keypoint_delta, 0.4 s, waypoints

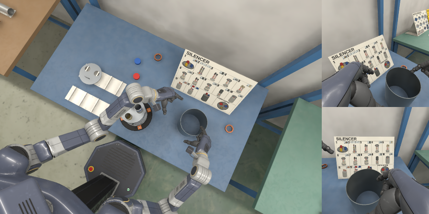R 176 1018 43, -36 84 42, 76 1 65, 66, tips 15 -8 124, 15 102 125, 6 43 74, -10 40 66, -21 39 60. L 68 955 182, 35 85 -40, -76 1 -65, 66, tips 15 8 124, 15 -102 125, 7 -44 74, -10 -40 66, -21 -39 60. Base. Camera 1260, 1 98 18, 100 -1 0

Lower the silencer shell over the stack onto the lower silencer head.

R497499502503500502496500497t500500500i500500500m500500500r500500500l501500499 L497500502503499503496499497t500500500i500500500m500500499r500500500l500500500 B503487500
